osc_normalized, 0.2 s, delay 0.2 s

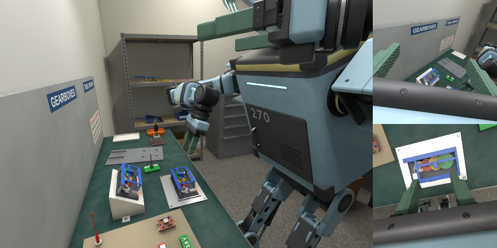R 355 -136 162, 35 -2 -94, -1 -100 1, 49. L 403 202 499, 56 -83 -7, -83 -55 -6, 110. Base. Camera 560 470 460, -30 -91 -30, -95 32 -2

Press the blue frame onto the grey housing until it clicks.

[-0.002, 0.002, 0.006, 0.000, 0.000, 0.000, 0.11, 0.000, 0.000, 0.000, 0.000, 0.000, 0.000, -1.00, 0.000, 0.000, 0.000]
